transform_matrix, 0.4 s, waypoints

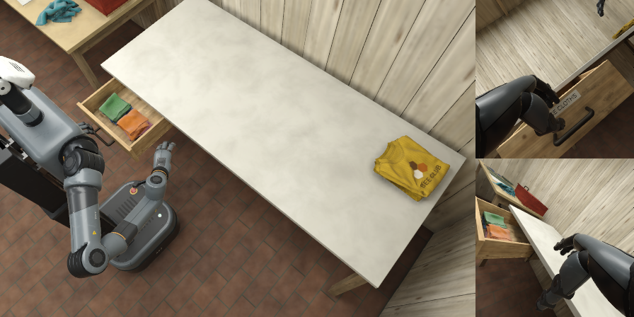R 297 -229 922, 32 27 -91, 69 59 42, 96, tips 17 -13 122, 29 106 123, 6 107 124, -18 107 121. L 171 234 765, 68 -15 -72, -70 18 -69, 32, tips 17 -22 123, 26 -70 125, 6 -71 125, -15 -71 121. Base. Camera 57 -928 2230, 30 32 -90, 67 -75 -4
right matrix: -0.645 0.693 0.323 0.297 0.764 0.586 0.269 -0.229 -0.003 0.420 -0.907 0.922; gripper: 0.096; thumb: 0.017 -0.013 0.122; index: 0.029 0.106 0.123; middle: 0.006 0.107 0.124; ring: -0.018 0.107 0.121
left matrix: -0.234 -0.698 0.677 0.171 -0.972 0.178 -0.152 0.234 -0.014 -0.694 -0.720 0.765; gripper: 0.032; thumb: 0.017 -0.022 0.123; index: 0.026 -0.070 0.125; middle: 0.006 -0.071 0.125; ring: -0.015 -0.071 0.121
base: 0.000 0.000 0.000

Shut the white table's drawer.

right thumb: 0.017 -0.012 0.122
left matrix: -0.006 -0.699 0.715 0.175 -1.000 0.010 0.002 0.215 -0.009 -0.715 -0.699 0.717
